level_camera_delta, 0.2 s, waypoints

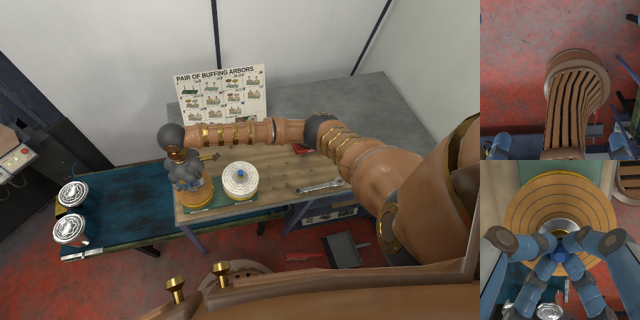R -183 812 372, 0 100 0, -55 0 -83, 15, tips 0 -18 178, 18 0 179, 0 17 178, -17 0 178. L -616 631 -326, 0 100 0, -79 0 61, 195, tips 0 110 179, 110 0 179, 0 -110 179, -110 0 179. Base. Head -17 60. Camera 990, 0 87 50, 100 0 0

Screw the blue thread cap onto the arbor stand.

R499498501500500500485t500510495i483499491m500484491r516500491 L500500500 B500500500
